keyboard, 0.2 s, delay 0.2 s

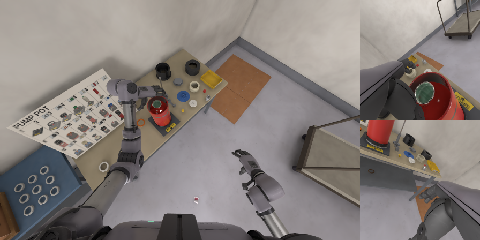R 341 752 8, 0 100 0, -13 0 99, 96, tips 15 -12 123, 26 105 124, 5 106 125, -16 106 122, -40 102 103. L -158 626 334, 4 100 -8, -84 -1 -54, 96, tips 15 38 107, 29 -132 104, 5 -133 106, -19 -133 102, -45 -125 81. Base. Camera 924, 0 94 35, 100 0 0

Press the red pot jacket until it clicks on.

L> f7 e1
